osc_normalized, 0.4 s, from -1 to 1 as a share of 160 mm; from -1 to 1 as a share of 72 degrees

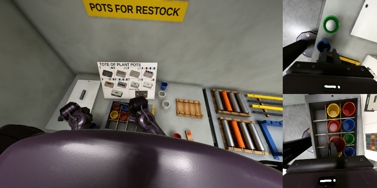R 296 93 151, 0 22 -98, 100 0 0, 6. L 244 362 98, 0 0 -100, 97 26 0, 18. Base. Camera 119 10 753, 50 7 -86, 13 -99 0

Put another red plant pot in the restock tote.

[0.003, 0.004, -0.090, 0.000, 0.000, 0.000, 1.00, 0.006, 0.008, -0.055, 0.000, 0.000, 0.000, 0.68, 0.000, 0.000, 0.000]
